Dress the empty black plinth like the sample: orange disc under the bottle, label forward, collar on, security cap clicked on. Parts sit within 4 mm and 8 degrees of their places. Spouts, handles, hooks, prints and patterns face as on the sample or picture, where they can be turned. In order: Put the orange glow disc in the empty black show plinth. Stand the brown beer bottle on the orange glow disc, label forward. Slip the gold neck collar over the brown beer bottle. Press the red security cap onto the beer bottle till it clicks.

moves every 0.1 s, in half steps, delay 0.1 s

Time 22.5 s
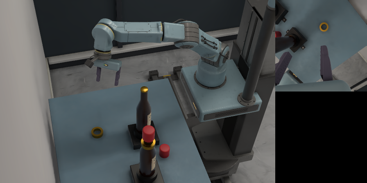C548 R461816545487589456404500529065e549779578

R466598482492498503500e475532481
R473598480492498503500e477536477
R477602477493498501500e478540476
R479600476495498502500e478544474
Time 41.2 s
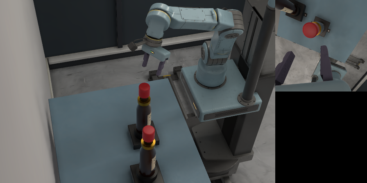C548 R510784538478594473425501566058e592764581

hold
hold
R500500500
hold
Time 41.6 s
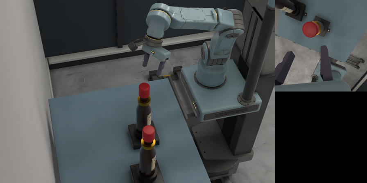C548 R510784538478594473425501566058e592764581

hold
hold
hold
hold
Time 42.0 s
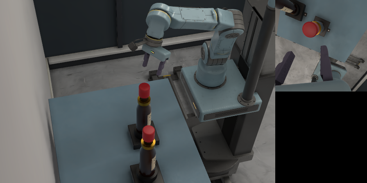C548 R510784538478594473425501566058e592764581

done
